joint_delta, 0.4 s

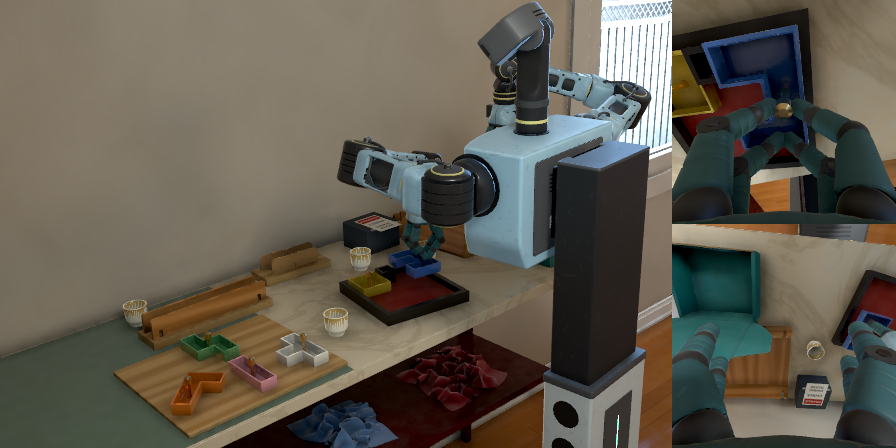R joints 115 85 -90 128 -72 108 137, 337 -320 299, 0 0 -100, 0 100 0, 112, tips 19 -66 131, 19 66 131, -19 66 131, -19 -66 131. L joints 92 -6 -107 76 -84 76 -34, 417 -96 92, 0 4 -100, -42 -91 -4, 8, tips 19 12 130, 19 -12 130, -19 -5 131, -19 5 130. Torso joints 795. Base. Camera -835 1349 872, 69 -64 -34, -69 -72 -6

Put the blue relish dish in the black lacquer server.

L488495491494491490501492t500483492i500529482m500529481r500472481 B500500500
